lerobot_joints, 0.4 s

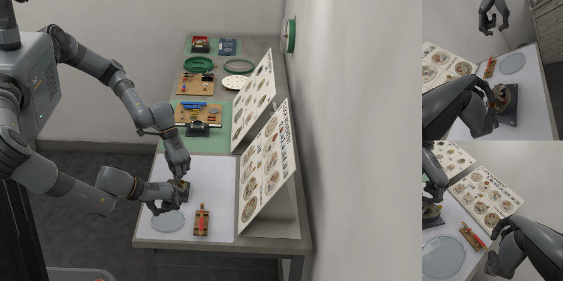R joints 75 86 -121 120 -32 -30 128, 520 -212 112, 29 9 -95, 91 29 31, 11, tips 17 27 107, 26 66 109, 6 43 75, -13 40 66. L joints 30 43 -56 111 40 -53 13, 510 34 49, 0 1 -100, -61 79 1, 0, tips 16 -34 107, 25 -56 108, 6 -44 68, -13 -41 60. Torso joints 762. Base. Camera 685 -1330 1092, -3 84 -55, 100 5 1
{"right_j1.pos": 74.8, "right_j2.pos": 85.7, "right_j3.pos": -120.7, "right_j4.pos": 119.8, "right_j5.pos": -32.3, "right_j6.pos": -30.5, "right_j7.pos": 128.2, "right_grip.pos": 11, "right_thumb_x.pos": 17.0, "right_thumb_y.pos": 27.2, "right_thumb_z.pos": 107.5, "right_index_x.pos": 25.7, "right_index_y.pos": 66.0, "right_index_z.pos": 109.0, "right_middle_x.pos": 5.6, "right_middle_y.pos": 43.3, "right_middle_z.pos": 74.9, "right_ring_x.pos": -13.1, "right_ring_y.pos": 40.2, "right_ring_z.pos": 66.4, "left_j1.pos": 29.7, "left_j2.pos": 43.0, "left_j3.pos": -56.1, "left_j4.pos": 111.1, "left_j5.pos": 39.7, "left_j6.pos": -53.5, "left_j7.pos": 13.1, "left_grip.pos": 0, "left_thumb_x.pos": 16.3, "left_thumb_y.pos": -34.2, "left_thumb_z.pos": 106.6, "left_index_x.pos": 24.8, "left_index_y.pos": -56.2, "left_index_z.pos": 108.3, "left_middle_x.pos": 5.6, "left_middle_y.pos": -44.1, "left_middle_z.pos": 67.6, "left_ring_x.pos": -13.3, "left_ring_y.pos": -40.5, "left_ring_z.pos": 59.8, "t1.pos": 761.9, "forward.pos": 0.0, "left.pos": 0.0, "turn_left.pos": 0.0}

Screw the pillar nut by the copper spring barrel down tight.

{"right_j1.pos": 74.9, "right_j2.pos": 85.6, "right_j3.pos": -120.8, "right_j4.pos": 119.8, "right_j5.pos": -32.1, "right_j6.pos": -30.6, "right_j7.pos": 128.0, "right_grip.pos": 12, "right_thumb_x.pos": 17.0, "right_thumb_y.pos": 27.3, "right_thumb_z.pos": 107.5, "right_index_x.pos": 26.0, "right_index_y.pos": 65.5, "right_index_z.pos": 108.5, "right_middle_x.pos": 5.6, "right_middle_y.pos": 43.3, "right_middle_z.pos": 75.0, "right_ring_x.pos": -13.3, "right_ring_y.pos": 40.0, "right_ring_z.pos": 65.7, "left_j1.pos": 45.8, "left_j2.pos": 43.4, "left_j3.pos": -59.8, "left_j4.pos": 97.5, "left_j5.pos": 87.6, "left_j6.pos": -58.4, "left_j7.pos": -47.9, "left_grip.pos": 0, "left_thumb_x.pos": 18.6, "left_thumb_y.pos": -40.8, "left_thumb_z.pos": 103.6, "left_index_x.pos": 23.8, "left_index_y.pos": -47.5, "left_index_z.pos": 103.5, "left_middle_x.pos": 5.6, "left_middle_y.pos": -44.1, "left_middle_z.pos": 64.6, "left_ring_x.pos": -13.3, "left_ring_y.pos": -41.5, "left_ring_z.pos": 57.8, "t1.pos": 761.8, "forward.pos": 0.0, "left.pos": 0.0, "turn_left.pos": 0.0}
